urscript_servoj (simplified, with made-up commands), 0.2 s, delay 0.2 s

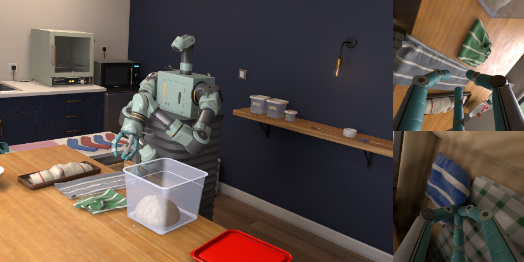R joints 68 -22 -121 57 -145 124 135, 400 37 787, 5 -63 -77, 3 78 -63, 0, tips 0 -11 146, 5 4 144, -6 4 144. L joints 60 34 -41 105 97 -141 -24, 599 253 1044, 47 10 -88, 42 85 32, 35, tips 0 25 147, 22 -13 147, -22 -13 147. Torso joints 424. Base. Camera 1530 1517 1579, -71 -66 -25, -70 71 9
right: servoj([1.1892, -0.3877, -2.1158, 0.9981, -2.5251, 2.1578, 2.3618])
right: rq_move(255)
right: set_thumb([0.000, -0.011, 0.146])
right: set_index([0.005, 0.004, 0.144])
right: set_middle([-0.006, 0.004, 0.144])
left: servoj([1.0390, 0.5884, -0.7185, 1.8395, 1.6886, -2.4597, -0.4139])
left: rq_move(193)
left: set_thumb([0.000, 0.025, 0.147])
left: set_index([0.022, -0.013, 0.147])
left: set_middle([-0.022, -0.013, 0.147])
set_torso([0.424])
set_base([0.000, 0.000, 0.0000])

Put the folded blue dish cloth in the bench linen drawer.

right: servoj([1.1962, -0.3818, -2.1143, 0.9943, -2.5224, 2.1543, 2.3519])
right: set_thumb([0.000, 0.000, 0.140])
right: set_index([-0.005, -0.003, 0.137])
right: set_middle([0.006, -0.004, 0.136])
left: servoj([1.0394, 0.5885, -0.7189, 1.8390, 1.6894, -2.4602, -0.4136])
set_base([0.000, 0.000, -0.0001])
